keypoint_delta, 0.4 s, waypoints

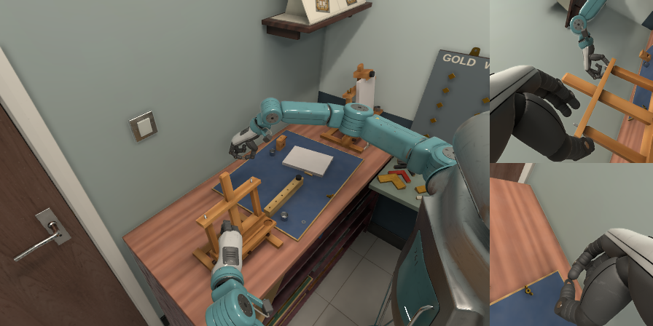R -42 670 829, 2 100 -4, -97 3 22, 3, tips 18 34 106, 19 59 108, 6 44 65. L -82 614 423, -27 73 62, -12 62 -78, 42, tips 15 -18 124, 24 -76 126, 6 -76 126. Base. Camera 1696, -4 64 77, 100 6 0

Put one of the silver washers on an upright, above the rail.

R492453509498500499507500497t500503498i500497498m500500501 L500500500t500500500i500500500m500499500 B500500500
